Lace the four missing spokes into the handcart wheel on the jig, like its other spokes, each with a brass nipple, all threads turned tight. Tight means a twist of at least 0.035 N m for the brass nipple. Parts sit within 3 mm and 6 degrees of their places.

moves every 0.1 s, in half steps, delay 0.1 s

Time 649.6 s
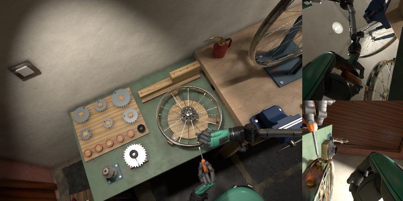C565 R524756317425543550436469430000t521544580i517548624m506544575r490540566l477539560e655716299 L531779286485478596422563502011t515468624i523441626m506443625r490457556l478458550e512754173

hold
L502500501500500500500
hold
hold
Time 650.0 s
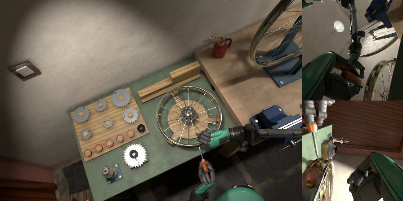C565 R524756317425543550436469430000t521544580i517548624m506544575r490540566l477539560e655716299 L531779287485478596424565503011t515468624i523441626m506443625r490457556l478458550e512754174

L502498504
L502498507503498500500
hold
hold
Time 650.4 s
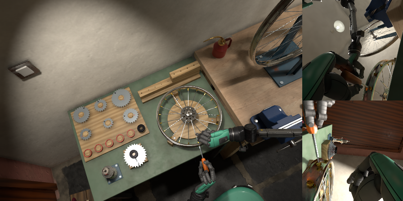C565 R524756317425543550436469430000t521544580i517548624m506544575r490540566l477539560e655716299 L531779288484477596424565503011t515468624i523441626m506443625r490457556l478458550e513754175

hold
L500498500501500496500
L500498500501502493500
L502498501500502494500
L502500501500500497500
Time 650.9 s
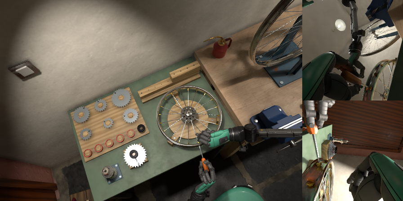C565 R524756317425543550436469430000t521544580i517548624m506544575r490540566l477539560e655716299 L531778288484477596426567504011t515468624i523441626m506443625r490457556l478458550e513755176

hold
hold
L499500502500500503500
hold
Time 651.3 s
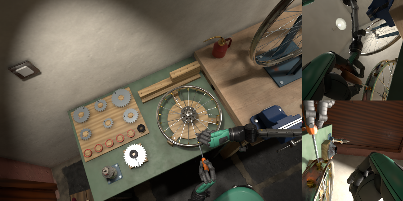C565 R524756317425543550436469430000t521544580i517548624m506544575r490540566l477539560e655716299 L531779288483477596427568503011t515468624i523441626m506443625r490457556l478458550e514755176

L499498502499500502500
hold
L499498502500498503500
L500498503499498504500
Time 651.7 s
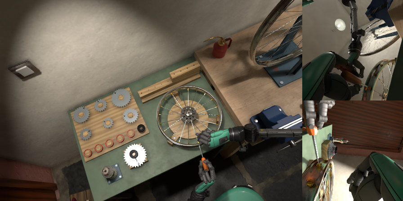C565 R524756317425543550436469430000t521544580i517548624m506544575r490540566l477539560e655716299 L531778288484477596426567503011t515468624i523441626m506443625r490457556l478458550e513754176

L500498503498500506500
L499498502498498509500
L500498500497496516500
L500498500495496522500
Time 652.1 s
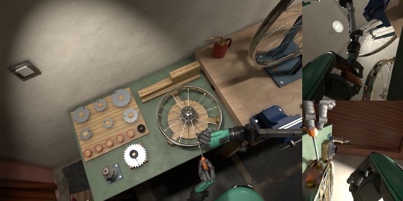C565 R524756317425543550436469430000t521544580i517548624m506544575r490540566l477539560e655716299 L531778289484478596423563501011t515468624i523441626m506443625r490457556l478458550e512754175

L500500500497498516500
hold
hold
hold
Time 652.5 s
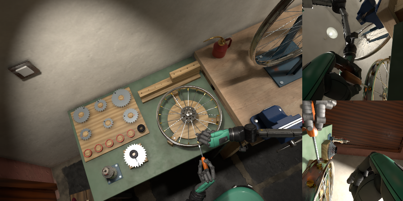C565 R524756317425543550436469430000t521544580i517548624m506544575r490540566l477539560e655716299 L531778289484478596416555499011t515468624i523441626m506443625r490457556l478458550e510753173

L500498500494494519500t502481494i498515494
L503496500489488541500
L504496498483484562500
L506496500478480581500
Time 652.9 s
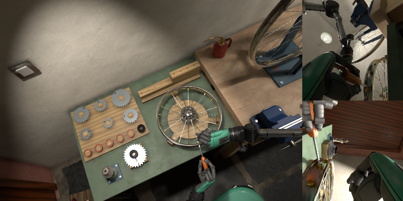C565 R524756317425543550436469430000t521544580i517548624m506544575r490540566l477539560e655716299 L531778289483480596409542493011t515468624i523441625m506443625r490457556l478458550e508752170

L504498498476478590500
L504498498476480590500
L503498500476480590500
L501500498474480591500
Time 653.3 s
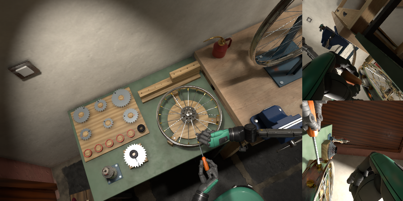C565 R524756317425543550436469430000t521544580i517548624m506544575r490540566l477539560e655716299 L532778289480483597404486477011t515468624i523441625m506443625r490457556l478458550e503747160

L500502500474482591500e488496511
L500500500476482590500
L500500500476480590500
L500500500474478591500
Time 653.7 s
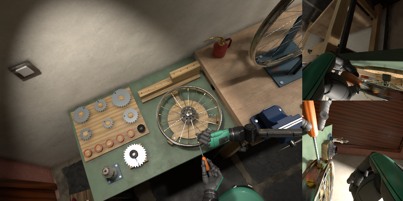C565 R524756317425543550436469430000t521544580i517548624m506544575r490540566l477539560e655716299 L532778289477486596446419475011t515468624i523441625m506443625r490457556l478458550e501747162

L501502498473480590500
L500502500474480588500
L502504501476480590500
L502502501477480591500
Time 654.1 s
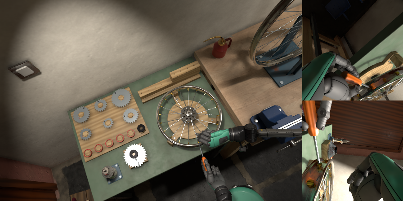C565 R524756317425543550436469430000t521544580i517548624m506544575r490540566l477539560e655716299 L532778289473486595513401489011t515468624i523441625m506443625r490457556l478458550e508752172

L500502500477478591500
L500502500477480588500
L502502501480484572500
L503502500485488551500
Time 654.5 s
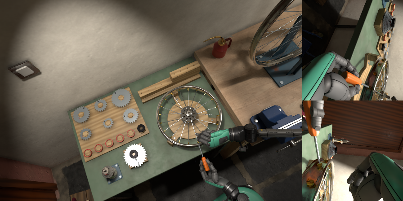C565 R524756317425543550436469430000t521544580i517548624m506544575r490540566l477539560e655716299 L532778289470482594573432511011t514468624i523441625m506443625r490457556l478458550e517756184

L502502494495494522500
L502504489501500498500
L503504487503502490500
L502504491503502487500
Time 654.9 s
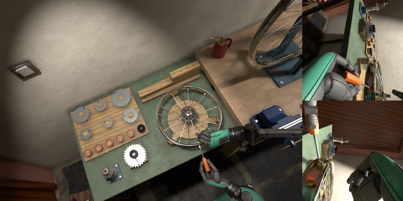C565 R524756317425543550436469430000t521544580i517548624m506544575r490540566l477539560e655716299 L532778288469481593584449518011t514468624i523441625m506443625r490457556l478458550e520756187

L501502496505504478500
L500500497509506465500
L500498497515512439500
L501498498522518416500
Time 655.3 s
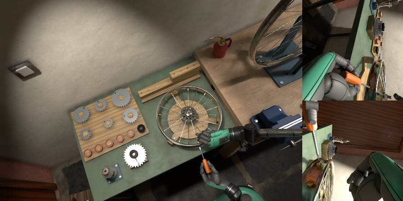C565 R524756317425543550436469430000t521544580i517548624m506544575r490540566l477539560e655716299 L533779287469482593578438514011t514468624i523441625m506443625r490457556l478458550e518756184

L500498500527520404500
L498498499527520402500
L498498499525522403500
L500498500527522404500
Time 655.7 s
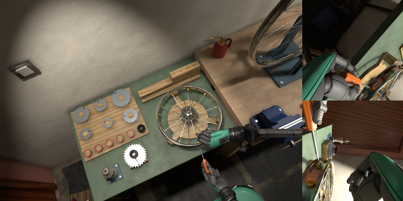C565 R524756317425543550436469430000t521544580i517548624m506544575r490540566l477539560e655716299 L533779287470485594527404494011t514468624i523441625m506443625r490457556l478458550e509753172

L498498499528522403500
L498498499527522402500
L497500500527522402500
L497500500527522402500
